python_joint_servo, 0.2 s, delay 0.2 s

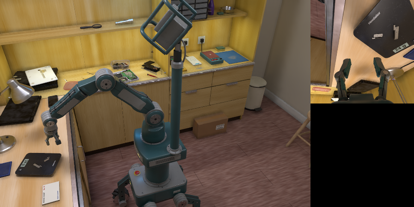R joints 2 37 89 -19 48 75, 608 -68 145, 13 -25 -96, 91 42 1, 44. Base. Camera 378 1174 1141, -25 -79 -56, -95 31 -2
arm.servo_j([0.034, 0.642, 1.550, -0.333, 0.833, 1.311])
arm.gripper.move(0.044)
base.move(0.000, 0.000, 0.000)

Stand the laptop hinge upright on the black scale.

finish()
